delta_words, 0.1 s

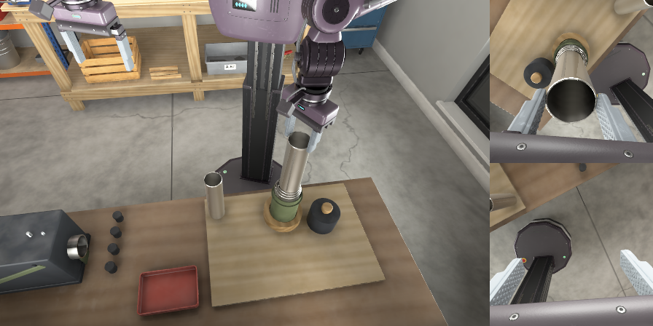R -308 363 577, 0 100 0, -97 0 22, 110. L 135 480 455, 0 100 0, -67 0 74, 57. Base. Camera 860, 1 78 62, 100 -2 0

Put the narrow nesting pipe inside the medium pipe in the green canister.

R right 0 tipaway 0 L down 21 tipaway 0 close 10 B500500500
